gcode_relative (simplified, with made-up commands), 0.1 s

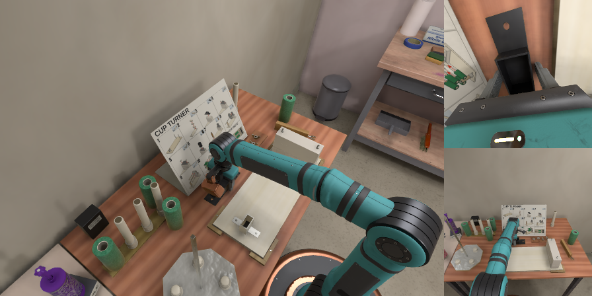R 555 -231 19, 0 0 -100, -96 27 0, 68. Base. Camera 383 361 948, 19 -63 -76, -95 -31 2

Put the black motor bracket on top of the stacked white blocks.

G91 G1 X-0.2 Y-0.2 Z-0.4 A0.0 B0.0 C0.0 S41.8
